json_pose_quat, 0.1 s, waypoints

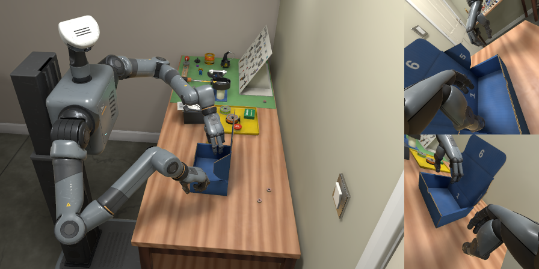R 466 -179 918, -1 9 -100, 89 45 3, 31, tips 17 23 124, 26 71 125, 6 70 125, -13 40 66. L 531 74 922, 12 0 -99, -40 91 -4, 67, tips 17 -5 123, 27 -89 125, 6 -88 124, -13 -40 67. Base. Camera 523 -1127 1893, -3 80 -61, 100 5 3
{"right": {"position": [0.466, -0.179, 0.918], "rotation": [0.025, -0.522, -0.852, -0.035], "gripper": 0.031, "thumb": [0.017, 0.023, 0.124], "index": [0.026, 0.071, 0.125], "middle": [0.006, 0.070, 0.125], "ring": [-0.013, 0.040, 0.066]}, "left": {"position": [0.531, 0.074, 0.922], "rotation": [0.058, -0.206, 0.977, -0.010], "gripper": 0.067, "thumb": [0.017, -0.005, 0.123], "index": [0.027, -0.089, 0.125], "middle": [0.006, -0.088, 0.124], "ring": [-0.013, -0.040, 0.067]}, "base": [0.000, 0.000, 0.000]}

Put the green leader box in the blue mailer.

{"right": {"position": [0.466, -0.179, 0.919], "rotation": [0.020, -0.518, -0.854, -0.038], "thumb": [0.017, 0.022, 0.124], "index": [0.026, 0.070, 0.125]}, "left": {"position": [0.536, 0.153, 0.921], "rotation": [0.062, -0.288, 0.956, -0.007], "gripper": 0.068, "thumb": [0.018, -0.004, 0.123], "index": [0.028, -0.089, 0.125]}, "base": [0.000, 0.000, -0.001]}
